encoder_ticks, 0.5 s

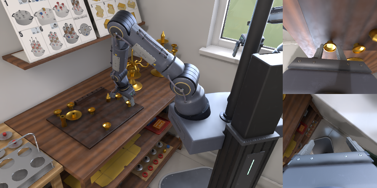R joints -9 -17 -5 130 -30 56 26, 307 -271 304, 25 -5 -97, -17 -99 0, 110. L joints 55 35 12 114 -5 22 -100, 351 378 47, 18 -28 -94, 85 53 0, 41. Torso joints 540. Base. Camera -704 604 799, 81 -23 -54, -25 -97 3
1942,1858,1987,3531,1705,2683,2347,110,2670,2443,2186,3349,1987,2297,906,41,540,0,0,2048

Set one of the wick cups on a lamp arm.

1942,1858,1987,3531,1705,2683,2347,110,2546,2279,2196,3427,2002,2373,1041,31,539,0,0,2048
